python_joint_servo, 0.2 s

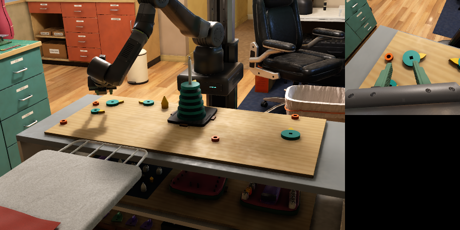R joints 16 66 64 -33 89 -32, 520 -312 94, -65 -39 -66, -49 87 -3, 44. Torso joints 498. Base. Camera 1922 642 662, -84 -38 -38, -40 92 -5
arm.servo_j([0.272, 1.145, 1.111, -0.579, 1.552, -0.561])
arm.gripper.move(0.044)
torso.move(0.498)
base.move(0.000, 0.000, 0.000)

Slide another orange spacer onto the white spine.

arm.servo_j([0.322, 1.194, 1.104, -0.688, 1.489, -0.647])
